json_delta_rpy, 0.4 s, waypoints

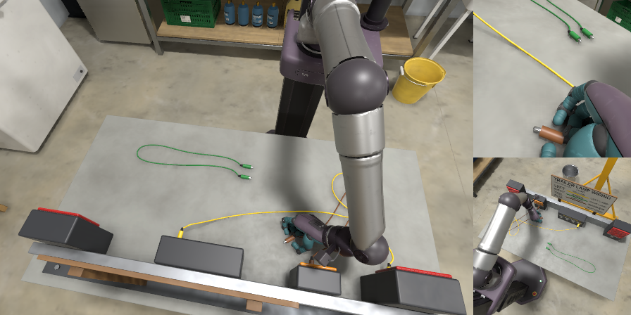R 579 -5 -3, 28 -34 -90, -78 -62 0, 12, tips 18 28 106, 17 67 108, 7 43 74, -10 40 66, -21 39 59. Base. Camera 753 -103 772, -47 -12 -87, -19 98 -3

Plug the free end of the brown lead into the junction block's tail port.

{"arm": {"position": {"x": -0.3, "y": 1.0, "z": -2.7}, "grip": 0.08, "thumb": {"thumb_x": -0.9, "thumb_y": 5.1, "thumb_z": -0.1}, "index": {"index_x": 0.3, "index_y": -5.2, "index_z": -0.1}, "middle": {"middle_x": 0.0, "middle_y": 0.0, "middle_z": 0.1}, "ring": {"ring_x": -0.1, "ring_y": 0.1, "ring_z": -0.8}, "little": {"little_x": -0.4, "little_y": 0.1, "little_z": -0.6}}, "base": {"forward": -0.1, "left": 0.0, "turn_left": 0.0}}
